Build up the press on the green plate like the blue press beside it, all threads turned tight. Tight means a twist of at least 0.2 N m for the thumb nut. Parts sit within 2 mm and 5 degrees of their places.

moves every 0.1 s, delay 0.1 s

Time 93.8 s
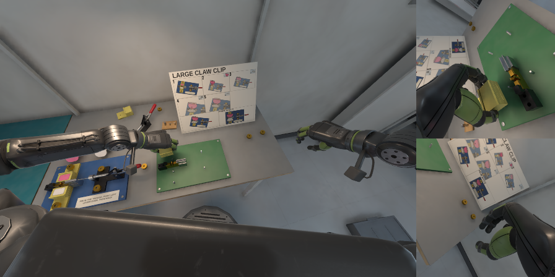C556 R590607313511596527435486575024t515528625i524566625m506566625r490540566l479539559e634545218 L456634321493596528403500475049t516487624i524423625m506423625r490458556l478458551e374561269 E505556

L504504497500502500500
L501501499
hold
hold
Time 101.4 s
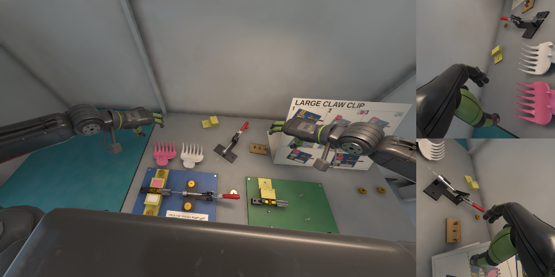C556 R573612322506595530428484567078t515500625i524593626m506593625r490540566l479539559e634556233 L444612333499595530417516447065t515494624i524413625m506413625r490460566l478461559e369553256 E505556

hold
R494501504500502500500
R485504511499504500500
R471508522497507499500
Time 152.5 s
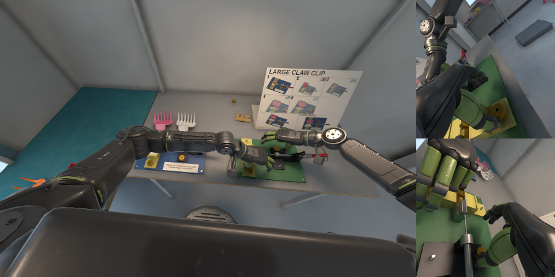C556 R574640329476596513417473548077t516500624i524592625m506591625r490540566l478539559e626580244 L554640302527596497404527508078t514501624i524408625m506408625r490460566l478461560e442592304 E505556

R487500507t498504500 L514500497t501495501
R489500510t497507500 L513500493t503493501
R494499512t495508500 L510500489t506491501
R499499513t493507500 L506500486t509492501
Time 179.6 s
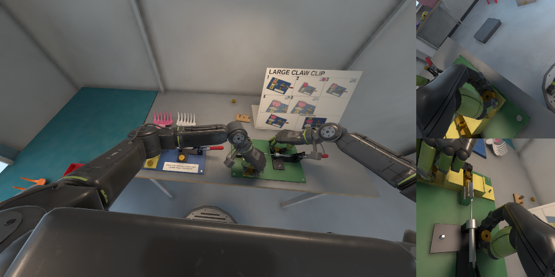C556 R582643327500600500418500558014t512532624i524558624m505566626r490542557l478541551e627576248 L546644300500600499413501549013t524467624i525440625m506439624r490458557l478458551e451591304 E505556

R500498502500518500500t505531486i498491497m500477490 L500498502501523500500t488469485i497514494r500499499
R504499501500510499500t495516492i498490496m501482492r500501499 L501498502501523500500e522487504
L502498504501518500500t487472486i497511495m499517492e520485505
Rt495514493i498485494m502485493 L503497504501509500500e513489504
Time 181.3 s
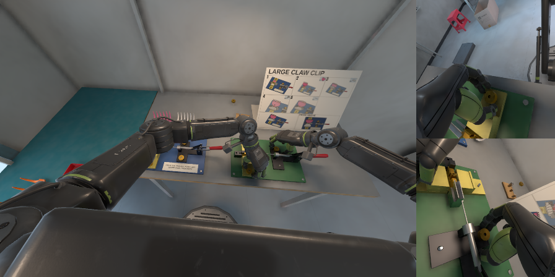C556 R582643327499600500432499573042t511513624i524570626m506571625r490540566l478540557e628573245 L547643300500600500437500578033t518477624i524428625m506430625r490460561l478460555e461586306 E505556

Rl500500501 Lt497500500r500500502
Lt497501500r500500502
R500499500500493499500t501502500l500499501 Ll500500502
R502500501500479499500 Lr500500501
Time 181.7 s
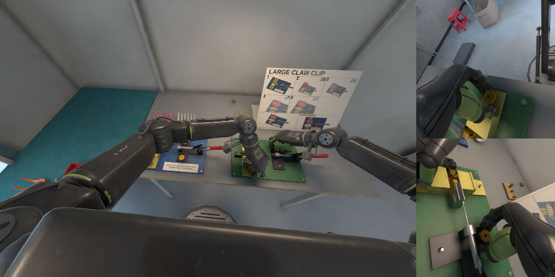C556 R582643327500600500432500573033t514522624i524570626m506570625r490540566l478540559e628573245 L547643300500600500437500578030t515475624i524430626m506430625r490460565l478460557e461586306 E505556

R502499502500467500500 Lt498502501l501500501
R500499501500461501500 Lt498503501l501500501
R499499500500459501500l501500500
R499499500500458500500 Ll500501501
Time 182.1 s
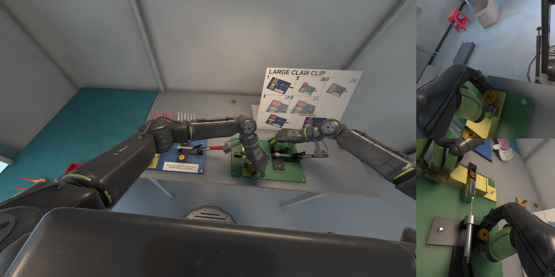C556 R583643328500600500408500539032t515523624i524570626m506570625r490540566l478539559e625577252 L547643300500600500437500577031t515476625i524430626m506430625r490460566l479460559e461586306 E505556

R499498500500462500500 Lt498503500
R498498500500477500500
R499499499500492499500 Lt498503499
hold
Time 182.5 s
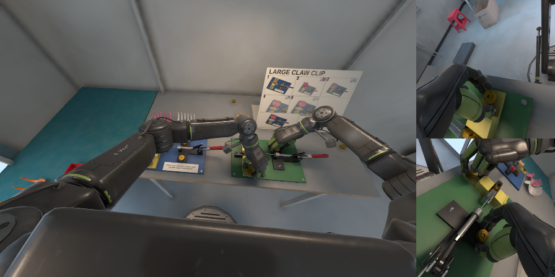C556 R582643328499600500401499489032t515523624i524570626m506570625r490540566l479539559e618580263 L547643300500600500437500577031t515475625i524430626m506430625r490460566l478461560e461586306 E505556

hold
Lt497504500
Rt500503500i500495499m500497500
Rt500504500i500494499m500496500
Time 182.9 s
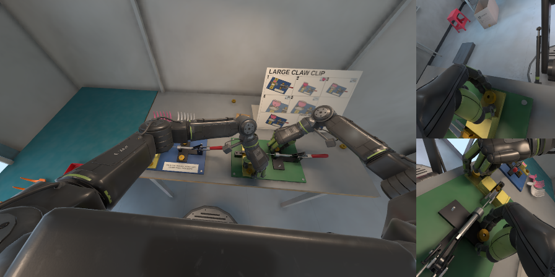C556 R583643328500600500401500488032t515523624i524570626m506570625r490540566l479539559e618580263 L547643300500600500437500577031t515476624i524430626m506430625r490460566l478461560e461586306 E505556

Rt500504500i500495500m500496500
Rt500504500i500496500m500496500 Lt497504501
Rt500504500i500496500m500496500
Rt500504500i500501500m500496500 Lt497505501
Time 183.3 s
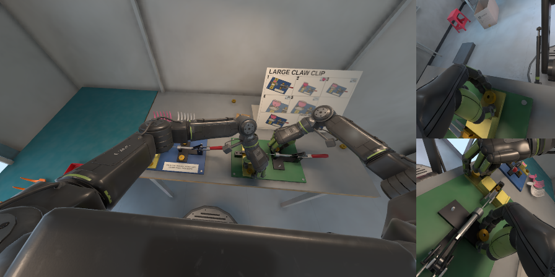C556 R583643328500600500401500488022t515528624i524564625m506566625r490540566l479539559e618580263 L547643300500600500437500577031t515476624i524430626m506430625r490460566l478461560e461586306 E505556

Rt500502500i499498500m500499500
Rt501515495i498492497m499493497r500500498l500500499
Rt502524491i498486496m499489495r500500497l500500497
hold
Rt502523492i498487496m500488496r500500497l501500497
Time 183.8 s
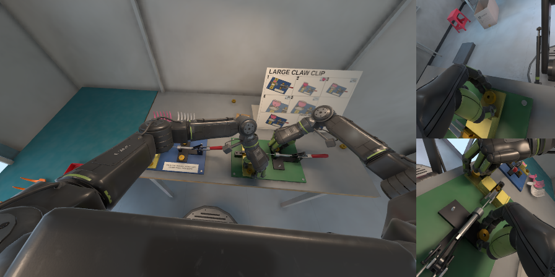C556 R583643328500600500401500488017t515531624i524563625m506564625r490540564l479539557e618580263 L547643300500600500437500577032t515477625i524430626m506430625r490460566l478461560e461586306 E505556

R499498499500507500500i498486495m500488495r500500497
R499498499500515500500t502524491l501501498e509494487 Lt498504500
R500499499501520500500r500500497l500500498
R500498499500521500500t505526489m499487494l500500498
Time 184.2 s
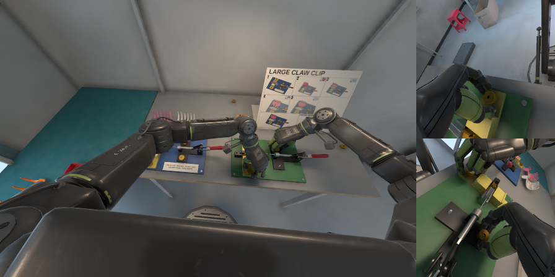C556 R583643328500600500400500503017t513531624i525562625m506564625r491540561l479540555e620579261 L547643300500600500437500577032t515477625i524430626m506430625r490460566l478461560e461586306 E505556

R499498499500521500500t507529488i497485495m499485493r500500497l500500498
R499499500500522499500t509531486i496484494m499482492l500501498 Lt498504500
R499498500500522499500r499501498
R499498499501521500500t512531486l500501499
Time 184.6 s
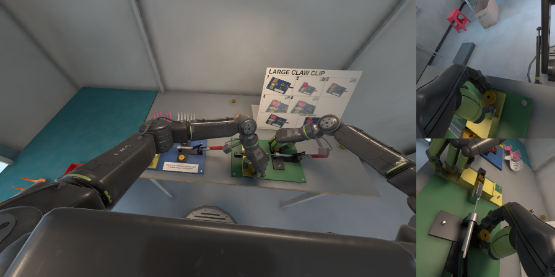C556 R582643328500600499406500534015t508532623i525561625m506565625r491540558l479540552e624577254 L547643300500600500437500577032t515477624i524430626m506430625r490460566l478461560e461586306 E505556

R499498500501521500500
R499498500500522500500t517531486r500501499l500501499
R499498499500522499500
R498498498500521499500t519531486i497483493m500484492r500502499
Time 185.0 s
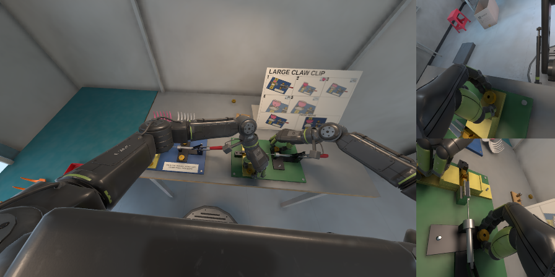C556 R582643328499600500421500561014t506533623i524562625m505563625r490541557l478541551e627575248 L547643300500600500437500577031t515476624i524430626m506430625r490460566l478461560e461586306 E505556

R498498497500514500500 Lt497504500
R498498498500506500500
Rt518532485m499482491
hold
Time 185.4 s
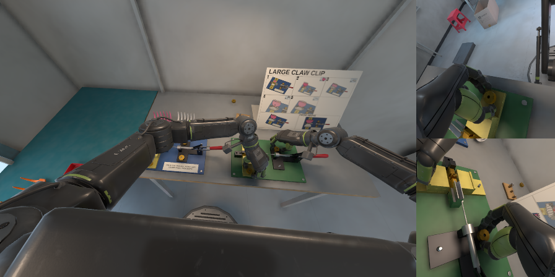C556 R582643328500600500432499573015t508533623i525561625m506564625r490543556l478541551e628573245 L547643300500600500437500577031t515476624i524430626m506430625r490460566l478461560e461586306 E505556

Rt515527489i496486495m499484493 Lt497508500i500496500m500496500
R498499498t507512497i498494498m500494498 Lt497513500i500493500m500493501
Rt499499500i500501500m501501501 Lt497514500
Rt499497500i500502500m501503500 Lt497514500m500497500
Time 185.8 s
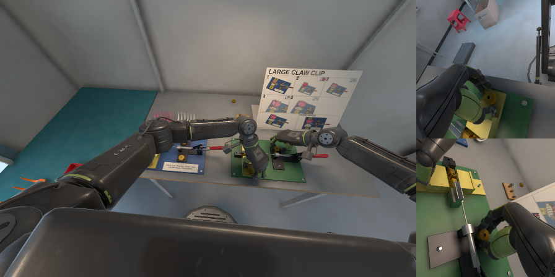C556 R582643328500600501432499573016t509532623i526562625m505564625r490543556l478541551e628573245 L547643300500600500437500577038t515478624i524425626m506425626r490460566l478461560e461586306 E505556

Rt500495500i500504500m501505500 Lt497513500
Rt504485500i501514500m501514499r500500503l500500502
Rt505486501i499515500m501515499r500499504l500499503 Lt496512499
Rt505490501i498510500m500507500r500497504l501498506 Lt496512499
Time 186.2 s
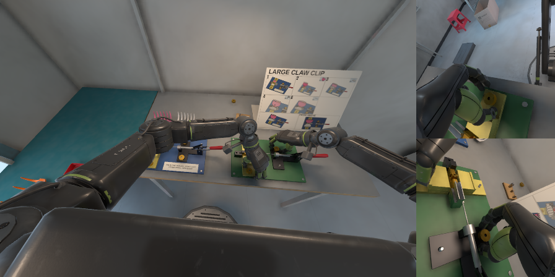C556 R582643328500600500432500573036t510522623i526571625m506575625r490542558l478541552e628573246 L547643300500600500437500578043t516482624i524423626m506424625r490460566l478461560e461586306 E505556

Rt503497500i498503500m500499500r500498505 Lt496513499
Rt502500500r500499505l500500503 Lt495513500
R499498500t502500500r500500504l500500502 Lt495514500
R499492500l500500502 L497493504
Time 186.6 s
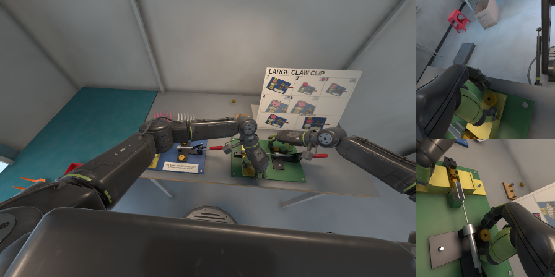C556 R582643328500600500432500573045t514517624i524577625m506577625r490540564l479540557e628573246 L547643300500600500437500577044t516482624i524423626m506424625r490460566l478461560e461586306 E505556

R500485500r500500502 L496482505
R506473502503500498500 L490470513502493499500t494512500
R514463504507499497500 L481464524505484497500t493511500
R528467508512497494500 L469470535506475494500t499499501
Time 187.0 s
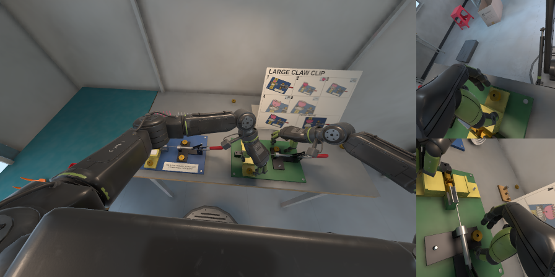C556 R584635329501600503432499573046t515517624i524577625m506577625r490540566l479540559e629571244 L544634303501600502431499572055t512493624i524423626m506424625r490460566l478461560e457583308 E505556

R542479513516496492500l500499501 L462481543508468491500t503491501
R550491516511496494500 L459488547508464490500t504490500
R553496519503496498500 L459490548507464489500t503493500e440499489
R548502519495496502500e493511523 L462492545504467489500e450500486
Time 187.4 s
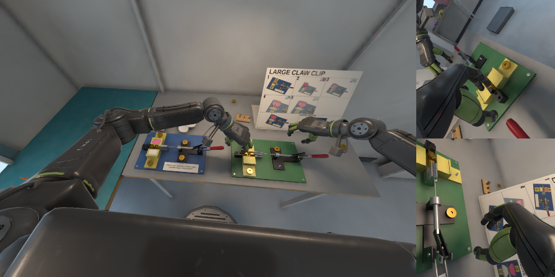C556 R604627335509598520427493568046t515517624i524577625m506577625r490540566l478539560e632565239 L529627323510598516405504532047t514486624i524423626m506424625r490460566l478461560e433580309 E505556

R541505518489496504500 L466495540502471490500
R534505515487496505500 L467496540501471491500t500499500
R525504510489497504500 L464498544498468492500
R517501506492499502500 L460499548494466493500
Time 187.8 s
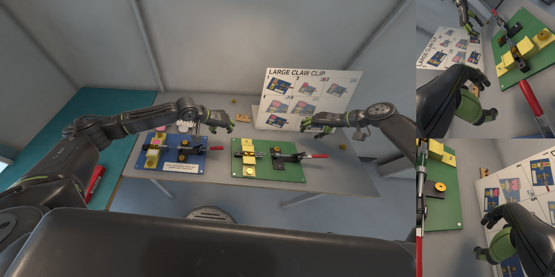C556 R620630342501600505424498565046t515517624i524577625m506577625r490540566l478539560e627571252 L515625342515596524402518487045t515484625i524423626m506424625r490460566l478461560e414581302 E505556

R508500502496500501500 L459502551491464494500
L460504551490464497500
L461506551488464499500
L462507551488464501500
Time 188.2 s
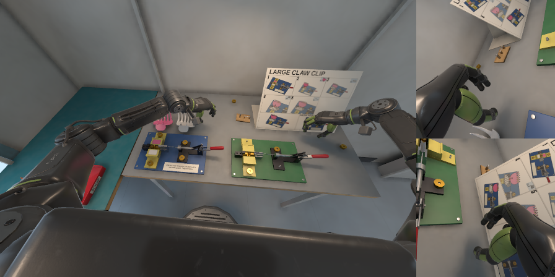C556 R624631343499600500423500564046t515517624i524577625m506577625r490540566l478539560e624572259 L497626364510598517424518437045t515483625i524423626m506424625r490460566l478461560e410584299 E505556

L463507550488464503500
L466506545490467504500
L475504533493476503500
L484502520496485503500
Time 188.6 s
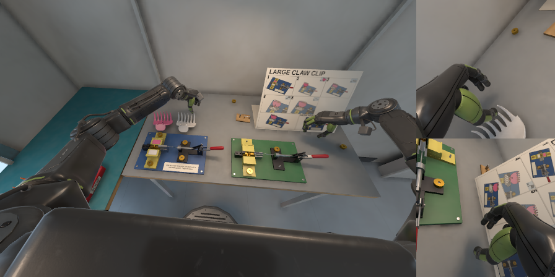C556 R624631343500600500423500564046t515517624i524577625m506577625r490540566l478539560e624572259 L482630384502600503464503407045t515483624i524423626m506424625r490460566l478461560e418583303 E505556

L493499508498493502500
hold
hold
hold
hold
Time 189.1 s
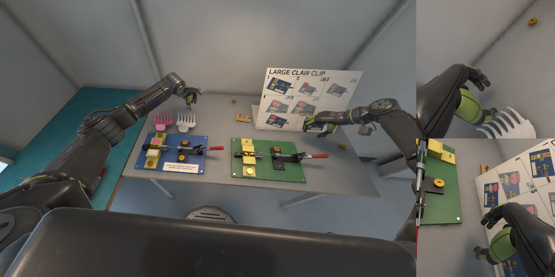C556 R624631343500600500423500564046t515517624i524577625m506577625r490540566l478539560e624572259 L479630388500600500473499404045t515483624i524423626m506424625r490460566l478461560e423581306 E505556

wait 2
R498497499 L500499500
hold
R499498499 L499499499
hold
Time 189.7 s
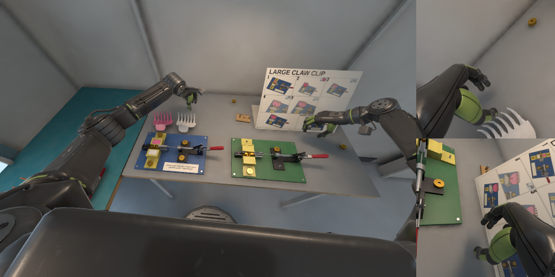C556 R623630343500600500423500564046t515517624i524577625m506577625r490540566l478539560e624572259 L480630388500600500473500404045t515483624i524423626m506424625r490460566l478461560e423581306 E505556

hold
B504499495
B514496483
B526492468
L502501503500500500500 B536488455
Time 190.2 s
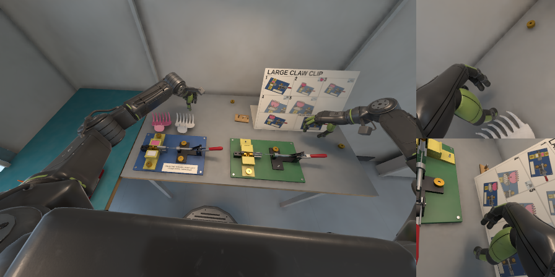C556 R624630344500600500423500564046t515517624i524577625m506577625r490540566l478539560e625572261 L480630389500600500473500404045t515483625i524423626m506424625r490460566l478461560e424581308 E505556

B542486448
B545485445
B543486447
B537488453
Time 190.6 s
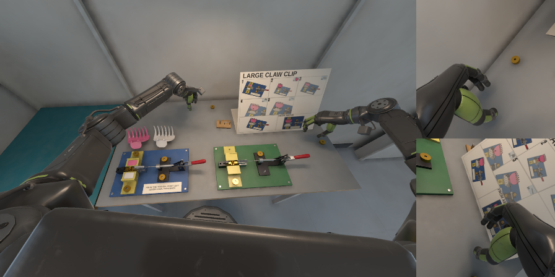C556 R624631343500600500423500564046t515517624i524577625m506577625r490540566l478539560e624572259 L480631389500600500473500404045t515483625i524423626m506424625r490460566l478461560e423581305 E505556

B529491463
B518494477
hold
hold
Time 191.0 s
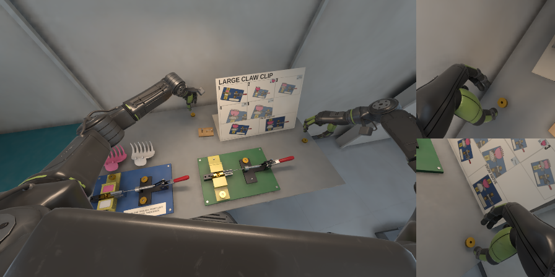C557 R623631342499600500423500564046t515517624i524577625m506577625r490540566l478539560e624571256 L479631387500600500473500404045t515483624i524423626m506424625r490460566l478461560e421581304 E505556

hold
hold
hold
hold
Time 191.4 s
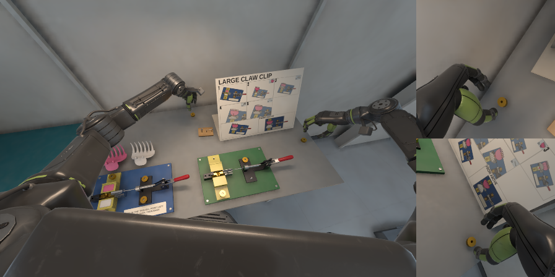C556 R624630343500600500423500564046t515517624i524577625m506577625r490540566l478539560e625572259 L479630389500600500473500404045t515483624i524423626m506424625r490460566l478461560e423581306 E505556

hold
hold
hold
hold
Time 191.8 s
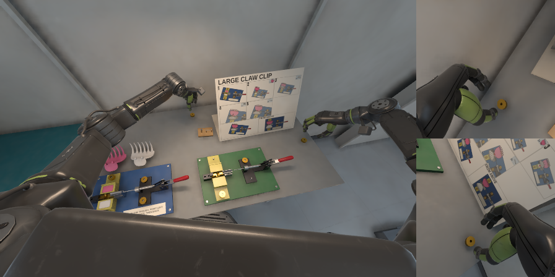C556 R623631343500600500423500564046t515517624i524577625m506577625r490540566l478539560e624572258 L480630388500600500473500404045t515483624i524423626m506424625r490460566l478461560e423581305 E505556

R499505499t500505500i500495500m500496500 L499505499t500495500i500506500m500505500
R499513500 L499513499
R498523500i500495500m500496500 L498524499t500495500
R498529500t500499500i499500500m500500501 L497532499t500495499i499503499m500502499
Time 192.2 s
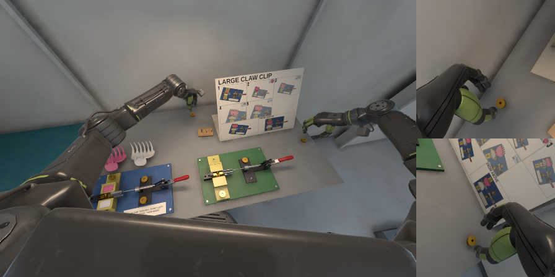C556 R624633343500600500423500564039t515520624i524573625m506574625r490540566l478539560e623573259 L479633388500600500473500404038t515480625i524427626m506427625r490460566l478461560e423582305 E505556

R498529499t501508499i499496499m500496499r500500499l501501499 L498532498t501487497i499506498m500506498r500500498l501499498
R498524499t500502500i500499500m500498500r500501500l501500500 L499526498t500497500i500502500m500502500r501500500l501500500
R499517499t501510498i500495499m500495498r500500499l500500499 L499517498t501493499i500504500m500504500r500500498l500500498
R499510498t499498501i500502501m500501501r500500501l500500501 L499510498t499507501i500497501m500497501r500500501l500500501
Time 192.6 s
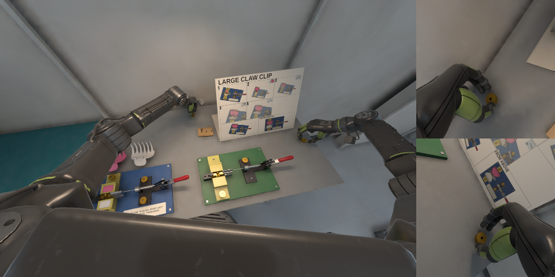C556 R623646343500600500423500564031t516525624i523570625m506571625r490540566l479539559e620579262 L479646388500600500473500404023t516471623i523432624m506432624r490460565l479461559e426587303 E505556

R499503498i500501501m500501501 L499504499
Rt499495501i500502501 L499501499
Rt499494501 Lt500505501i501495501
Ri500502500r500500499l500500499 Lt500505501
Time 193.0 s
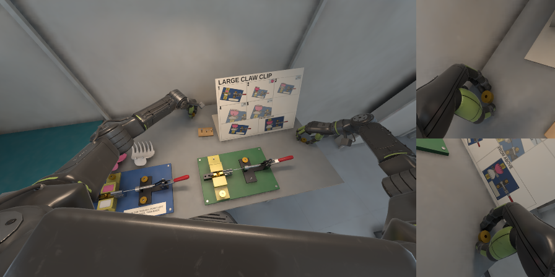C556 R623648344500600500423499564029t515526624i523570625m506570625r490540567l479539560e619580264 L479649389500600500473500404029t515475624i523432625m506430625r490460566l479461560e427589304 E505556

R499501499t500494501 Li501495501
R499499499i501502500 L498499499t500505501
R499497499t499494501 L498498499i500495500
R500496498t499494501 L498497499i500496500
Ri500499500
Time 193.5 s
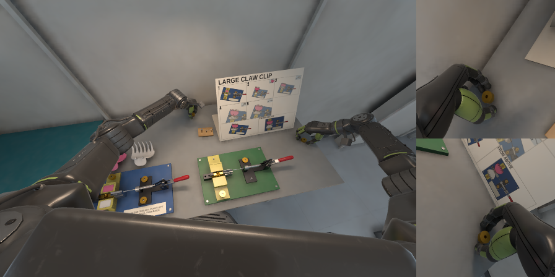C556 R623648344500600500423500564034t515522625i524571625m506571625r490540566l479539559e619580263 L479649388500600500473500404035t515479624i524428625m506429625r490460566l479461560e427588303 E505556

Rt500502500 Lt500499500i500502500
Lt500498500
Rt500504499 Lt500497500i500503500
L500499499
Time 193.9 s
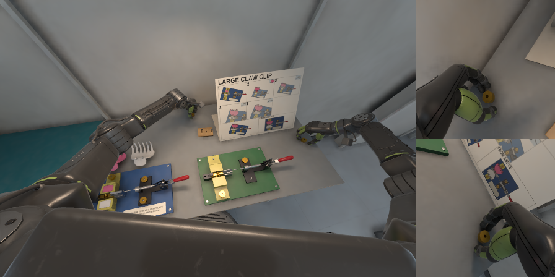C556 R623647343500600500423500564035t515521625i524571625m506571626r490540566l479539559e619579263 L479648388500600500473500404035t515479625i524428625m506429625r490460566l479461560e427588303 E505556

Rt500506500i500495500m500494500 Lt500494499i500505500m500504500
hold
Ri500495500m500494500 Lt500495500i500505500m500504500
Rt500505500i500495500m500494500 Lt500497500i500505500m500504500
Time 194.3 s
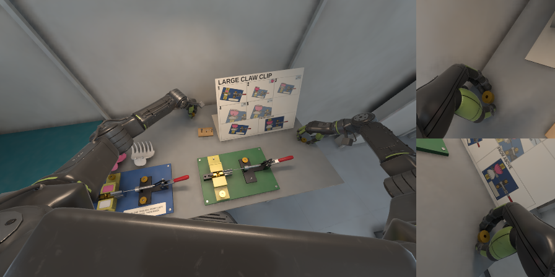C556 R623647343500600500423500564026t515526625i524567625m506567626r490540566l479539559e619579263 L479648388500600500473500404027t515474624i524432625m506432625r490460566l479461560e427588303 E505556

Rt500506500i500495500m500494500 Lt500497500i500505500m500504500
Rt500501499i500495500m500499499 Lt500496500i500505500m500504500
Rt500500499i499495500 Lt500499500i500501500m501500500
Ri499495500 Lt500495499i499502499m500501499l500500499
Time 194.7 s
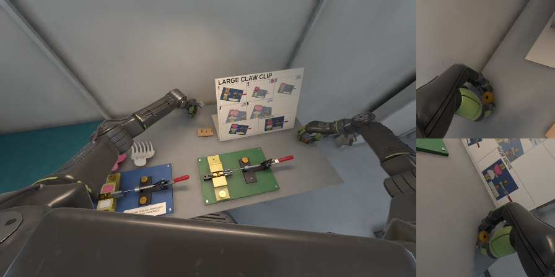C556 R623647343500600500423500564020t515528625i524562625m507564627r490540566l479539559e619579263 L479648388500600500473500404021t515472624i524437626m506435625r490460566l479461560e427588303 E505556

Rt500503500i500499500m500498500 Lt501491497i499503498m500503498r500500497l500500497
Rt501508499i500499499m500497499 Lt501488497i499505498m500505498l501500497
Rt501512497i499498498m500495498r500500497l500500498 Lt501490497r500500497
Rt501512497i499496499m500494498l501500497 Li499506499m500505499r500500497l501499498
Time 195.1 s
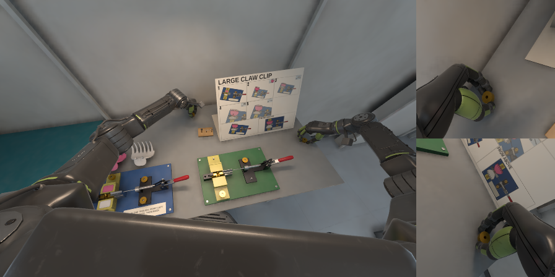C556 R623647343500600500423500564019t515528625i524559626m507564626r490540566l479539559e619579263 L479648388500600500473500404019t515470624i524437625m506436625r490460564l479461557e427588303 E505556

R498493499i499495499r500500497 L499493499l500500498
R499483499m499493498r500500497l501501497 L499484499r500500497l500500498
R497467498500498499500r500500497 L502473492501500499500t501490498m500505498r500500497l500500498
R493451496501496500500r500500497l500500498e513479490 L507464478503501499500e478493496
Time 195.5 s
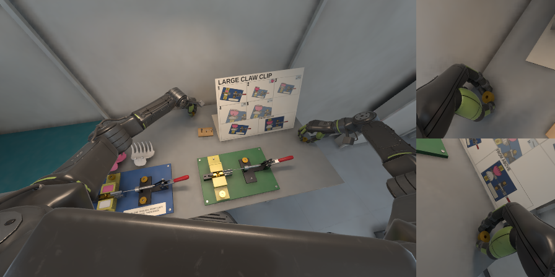C556 R623644343500600500423500564017t515529624i524559626m507564626r490540562l479539556e620578262 L479645388500600500473500404019t515470624i524437625m506436625r490460561l479460555e426587303 E505556

R482447488502488499500m500493497r500500497l500500498 L512465462505502498500r500499497l500499498
R467456476503476498500t500511497i499495498l500500498 L518476448506503497500
R454470468504467498500t500512497r500501498l500501498 L522487440506503497500
R447482465505462497500m500493497 L523492439505503498500t501489497r499499499l500499499
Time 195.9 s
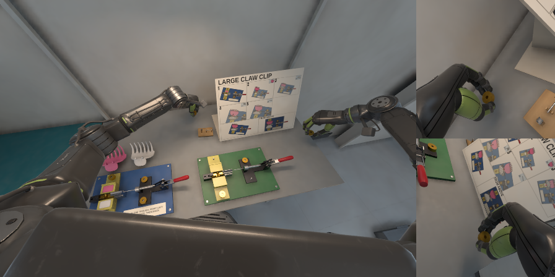C556 R616625338502600503412500548017t515529624i524558625m506564626r490540559l479540553e626570255 L484633374503600507470508405019t515470624i524438625m506436625r490459557l479459552e415587299 E505556

R445489464504460496500r500501499l500501499 L524496440503503499500e494512488
R444492463502459496500 L525499439501504500500
R444496463500459497500r499501499l500501499 L524503440498504501500r500498499l500500499
R444499463498459497500e493504517 L524508441495503502500
